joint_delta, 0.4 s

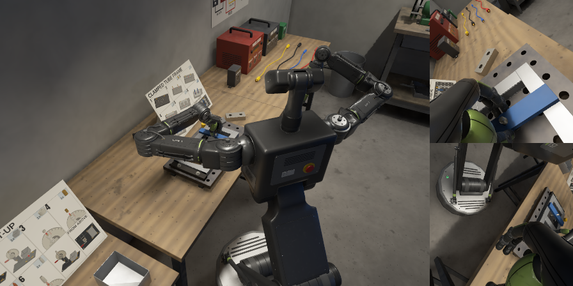R joints 102 72 -74 113 120 -99 -88, 372 -299 1075, 43 -11 -89, -58 73 -37, 50, tips 15 14 124, 24 79 126, 7 79 126, -10 40 66, -21 39 59. L joints 80 56 -87 120 72 -53 19, 435 125 905, 0 0 -100, -65 76 1, 24, tips 16 -28 124, 24 -66 125, 6 -66 125, -10 -43 56, -22 -42 51. Torso joints 383. Base. Camera -706 538 1892, 71 -26 -65, -33 -94 1

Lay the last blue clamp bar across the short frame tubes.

Rt500500500i500501500m500500500r500500500l500500500 L501499501500502498500507t500505500i500495500m500496501r501501500l501500501 B500500500
